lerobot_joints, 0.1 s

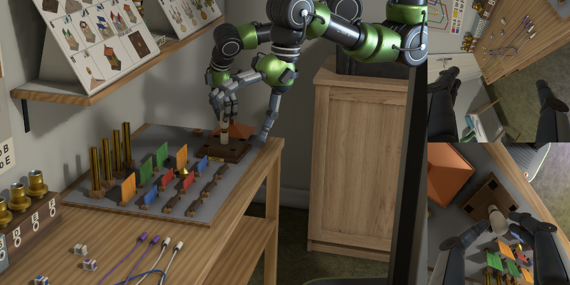R joints -9 2 81 -27 -74 -105, 470 -175 134, -11 19 -98, -49 84 22, 33, tips 0 -26 146, 12 24 147, -12 24 147. L joints 29 -7 121 1 -109 -5, 461 419 343, 65 29 -71, -65 -29 -71, 126, tips 0 75 145, 12 -74 147, -12 -74 147. Torso joints 819. Base. Camera 553 1686 790, -3 -93 -37, -100 3 0
{"right_j1.pos": -9.5, "right_j2.pos": 1.7, "right_j3.pos": 81.2, "right_j4.pos": -26.5, "right_j5.pos": -74.3, "right_j6.pos": -105.4, "right_grip.pos": 26, "right_thumb_x.pos": 0.0, "right_thumb_y.pos": -25.8, "right_thumb_z.pos": 146.0, "right_index_x.pos": 11.5, "right_index_y.pos": 24.5, "right_index_z.pos": 147.3, "right_middle_x.pos": -11.5, "right_middle_y.pos": 24.4, "right_middle_z.pos": 146.8, "left_j1.pos": 28.8, "left_j2.pos": -6.8, "left_j3.pos": 121.2, "left_j4.pos": 0.6, "left_j5.pos": -109.5, "left_j6.pos": -4.6, "left_grip.pos": 100, "left_thumb_x.pos": 0.0, "left_thumb_y.pos": 75.2, "left_thumb_z.pos": 145.4, "left_index_x.pos": 11.5, "left_index_y.pos": -74.1, "left_index_z.pos": 146.5, "left_middle_x.pos": -11.5, "left_middle_y.pos": -74.1, "left_middle_z.pos": 146.5, "t1.pos": 819.5, "forward.pos": 0.0, "left.pos": 0.0, "turn_left.pos": 0.0}

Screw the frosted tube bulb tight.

{"right_j1.pos": -8.5, "right_j2.pos": 0.0, "right_j3.pos": 83.0, "right_j4.pos": -16.7, "right_j5.pos": -60.0, "right_j6.pos": -142.3, "right_grip.pos": 26, "right_thumb_x.pos": 0.0, "right_thumb_y.pos": -26.3, "right_thumb_z.pos": 145.9, "right_index_x.pos": 11.5, "right_index_y.pos": 24.3, "right_index_z.pos": 147.3, "right_middle_x.pos": -11.5, "right_middle_y.pos": 23.9, "right_middle_z.pos": 146.8, "left_j1.pos": 28.8, "left_j2.pos": -6.8, "left_j3.pos": 121.2, "left_j4.pos": 0.6, "left_j5.pos": -109.5, "left_j6.pos": -4.6, "left_grip.pos": 100, "left_thumb_x.pos": 0.0, "left_thumb_y.pos": 75.2, "left_thumb_z.pos": 145.4, "left_index_x.pos": 11.5, "left_index_y.pos": -74.1, "left_index_z.pos": 146.5, "left_middle_x.pos": -11.5, "left_middle_y.pos": -74.1, "left_middle_z.pos": 146.5, "t1.pos": 819.5, "forward.pos": 0.0, "left.pos": 0.0, "turn_left.pos": 0.0}
